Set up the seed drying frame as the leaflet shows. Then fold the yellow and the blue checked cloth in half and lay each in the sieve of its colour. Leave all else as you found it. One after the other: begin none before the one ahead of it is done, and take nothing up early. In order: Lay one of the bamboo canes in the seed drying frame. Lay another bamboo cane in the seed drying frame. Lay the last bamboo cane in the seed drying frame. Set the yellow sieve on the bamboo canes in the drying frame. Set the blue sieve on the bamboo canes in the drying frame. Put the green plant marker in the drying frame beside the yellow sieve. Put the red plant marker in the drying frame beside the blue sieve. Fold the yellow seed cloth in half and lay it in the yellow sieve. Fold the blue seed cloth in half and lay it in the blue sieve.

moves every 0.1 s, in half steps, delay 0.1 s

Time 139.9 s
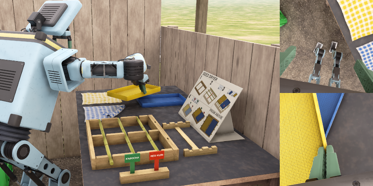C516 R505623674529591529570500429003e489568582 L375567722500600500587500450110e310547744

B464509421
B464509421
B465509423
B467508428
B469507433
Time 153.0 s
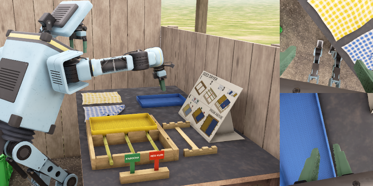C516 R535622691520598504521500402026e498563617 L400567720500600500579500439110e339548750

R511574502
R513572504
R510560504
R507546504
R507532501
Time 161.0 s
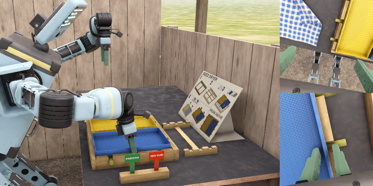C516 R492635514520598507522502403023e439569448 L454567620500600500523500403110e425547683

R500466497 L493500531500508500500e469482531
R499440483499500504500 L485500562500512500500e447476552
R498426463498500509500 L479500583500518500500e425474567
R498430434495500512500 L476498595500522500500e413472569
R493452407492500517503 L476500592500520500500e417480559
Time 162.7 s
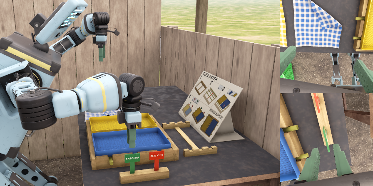C516 R491614484500600500523500403026e428566441 L447567648500600500502500400110e401541703

hold
hold
R501508499
R501518499
R504532498
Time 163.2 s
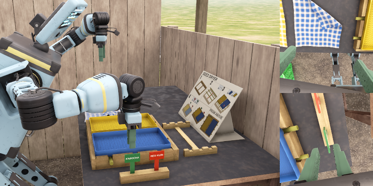C516 R491614484500600500523500403026e428567441 L447567648500600500502500400110e401541703

R506540500
R504540498
R501536499
R500528500
R500522500500502500492
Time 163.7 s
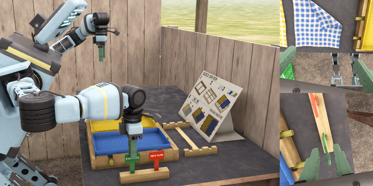C516 R492624484500600500523500403026e428568441 L447567648500600500502500400110e401541703

R500512500
R500506500499500499484
hold
R500502500500500500490
R500502500
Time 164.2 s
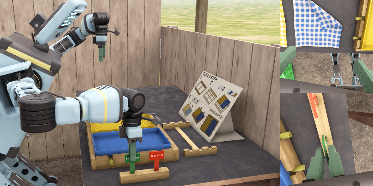C516 R492627484500600499522499403005e428569441 L447567648500600500502500400110e401541703

R500504500
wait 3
R500490500
R500474500
R500450500
R500432503
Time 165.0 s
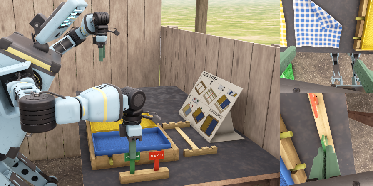C516 R492625484500600500522500402003e428569441 L447567648500600500502500400110e401541703

R504418517500508500500e512476511
R509420538500516500500e526468519
R516448563500524500500e540466528
R520482583500532500500e554476538
R523498591501536499500e556476545
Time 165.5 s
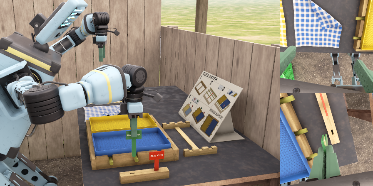C516 R493607492500600500512500401003e433562445 L447567648500600500502500400110e401541703

R523504594501538499500e556482548
R523500594501538499500e556482554
R523498594501536499500e552480555
R522504592501536499500e550484558
R522502592501538499500e549482566
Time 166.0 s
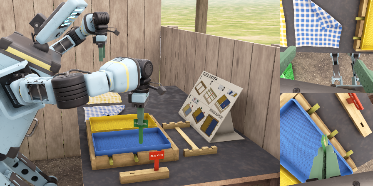C516 R499606516500600499478499403003e449557459 L447567648500600500502500400110e401541703

R522502592501538499500
R520500591501538499500
R522500592503538500500
R522500592501536499500
R522502592501536499500
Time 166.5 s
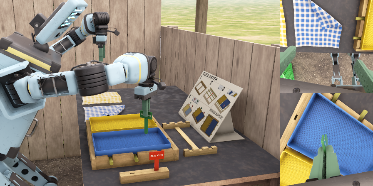C516 R505607541500600500445500416003e462553478 L447567648500600500502500400110e401541703

R522500592501538499500e528488588
R522500592501538499500
R523500591501536499500
R522502592501536499500
R522500592501538499500
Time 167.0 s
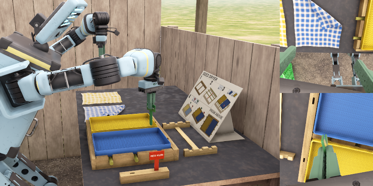C516 R511607565500600500420500440003e469552501 L447567648500600500502500400110e401541703

R520500591500538500500
R520504588500536500500
R520514583500532497500
R516524571500528497500
R509530543501518499500
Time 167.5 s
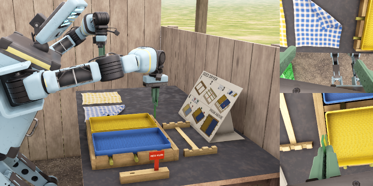C516 R517608589500600500405500470003e470555529 L447567648500600500502500400110e401541703

R505530515
R503518500
R501506499500500500500
hold
hold
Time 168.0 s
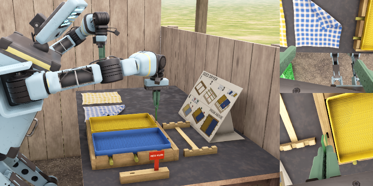C516 R519614595500600500403500478003e469559536 L447567648500600500502500400110e401541703

R496508499
R493514499
R494518500
R497518500
R500522500
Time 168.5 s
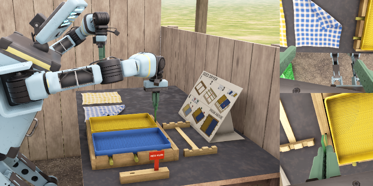C516 R518615595500600500403500478003e469560535 L447567648500600500502500400110e401541703

R500524500
R500526500
R500526500
R500524500
R500520500
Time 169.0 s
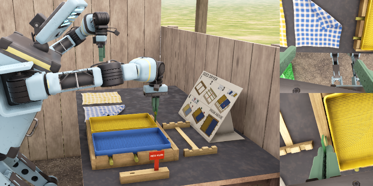C516 R518622595500600500403500478003e470563535 L447567648500600500502500400110e401541703

R500512500
R500506500500500500521
hold
hold
hold
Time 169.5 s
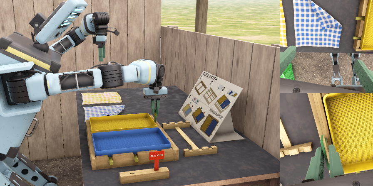C516 R518625595500600500403500478018e470564535 L447567648500600500502500400110e401541703

hold
hold
hold
hold
hold
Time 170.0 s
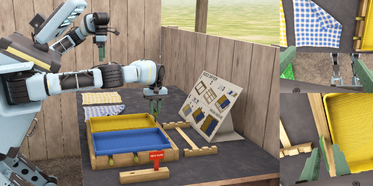C516 R518625595500600500403500478024e470564535 L447567648500600500502500400110e401541703

hold
hold
hold
hold
hold
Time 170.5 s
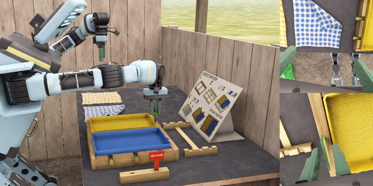C516 R518625595500600500402500478024e470564535 L447567648500600500502500400110e401541703

hold
hold
hold
hold
hold
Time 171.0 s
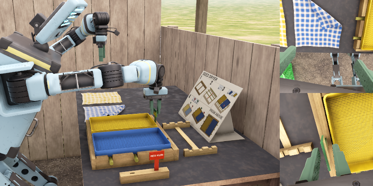C516 R518625595500600500402500478024e470564535 L447567648500600500502500400110e401541703

hold
R500498500
R500488500
R500472497500502500500
R499450483501508499500
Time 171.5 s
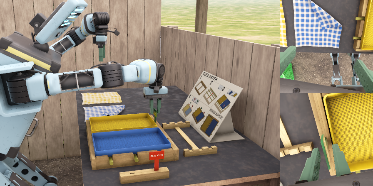C516 R518623595500600500402500478024e470564535 L447567648500600500502500400110e401541703

R498438463501516499500e504454457 Le501500499
R498452439500526500500
R496478424500534500500
R497494417500536500500
R499500415500536500500
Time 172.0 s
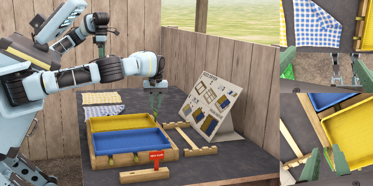C516 R517613581501600500400501499024e471555522 L447567648500600500502500400110e401541703

R499500415501536501500
R496500415501536501500 L500500500
R496500415500536500500
R496500415499538501500e484488431
R497500414499538501500
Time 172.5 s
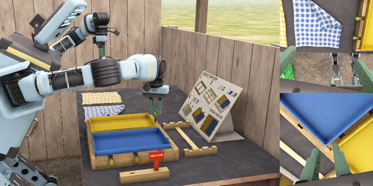C516 R516613558501600500405501533024e469553499 L447567648500600500502500400110e401541703

R497502417500536500500
R496502415500536500500
R497500414500536500500
R497498414500536500500
R496500415500536500500
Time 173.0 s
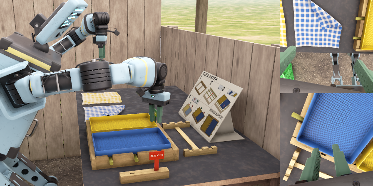C516 R515613535501600500422500563024e463552481 L447567648500600500502500400110e401541703

R496502415500536500500e470500446
R496500415499536501500e471500452
R497500417499538501500e468504452
R496502415499538499500e467504454
R496500415499536499500e465504455
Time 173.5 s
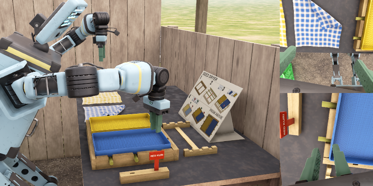C516 R514613513500600500448500585024e455553467 L447567648500600500502500400110e401541703

R496500415500536500503
R496500421500534500500
R496502427500530500500
R497500446500522500500
R500500467500514500500
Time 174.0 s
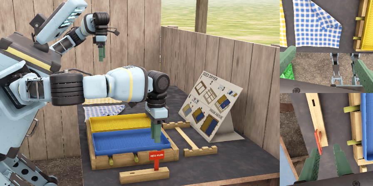C516 R512613492500600500476500597027e446556456 L447567648500600500502500400110e401541703

R501500487
R500500497499502501500
hold
R500500500
hold
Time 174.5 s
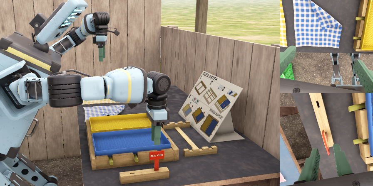C516 R512613490500600500481500598027e444556454 L447567648500600500502500400110e401541703

hold
R501508501
R503518503499498499500
R504532504500496497500
R504542504
R503542500500498500500
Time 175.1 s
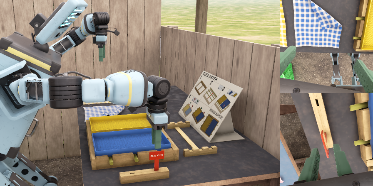C516 R513618490501600500479500598027e445558455 L447567648500600500502500400110e401541703

R501536501
R501526501
R500520500500500500491
R500512500
R500506500500500500485
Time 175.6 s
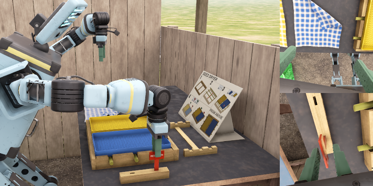C516 R513626490500600500478500598019e446560455 L447567648500600500502500400110e401541703

R500504500
R500502500500500500490
R500502500
R499502501
hold
hold
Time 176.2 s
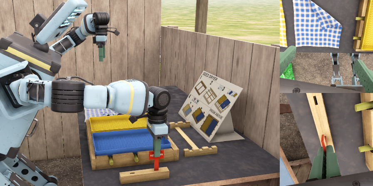C516 R514627490501600499478501598003e446561455 L447567648500600500502500400110e401541703

hold
R499490501
R499474501e497486500
R500450503
R502430504
R503420511500508500500
